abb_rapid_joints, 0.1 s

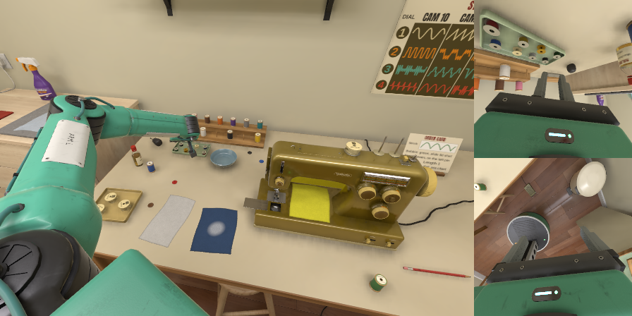R joints 140 84 -124 127 -76 100 -138, 403 -414 318, 0 0 -100, 0 -100 0, 110. L joints 89 63 -121 68 -133 57 86, 648 752 88, 26 68 -69, -84 50 18, 24. Torso joints 611. Base. Head 36 39. Camera 123 51 663, 63 46 -63, 59 -81 0
T_ROB_R: MoveAbsJ [139.9,83.6,-123.9,126.5,-76.5,99.6,-137.5], vmax, fine, tool0;
T_ROB_R: g_MoveTo 110.0;
T_ROB_L: MoveAbsJ [89.2,63.2,-120.7,68.0,-132.5,57.1,86.4], vmax, fine, tool0;
T_ROB_L: g_MoveTo 23.7;
Set_torso [611.3];
Set_base [0.0,0.0,0.0];
Set_head [36.1,39.0];

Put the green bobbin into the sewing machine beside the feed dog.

T_ROB_L: MoveAbsJ [83.2,60.9,-118.6,59.2,-134.1,51.2,96.9], vmax, fine, tool0;
Set_base [-0.1,0.1,0.0];
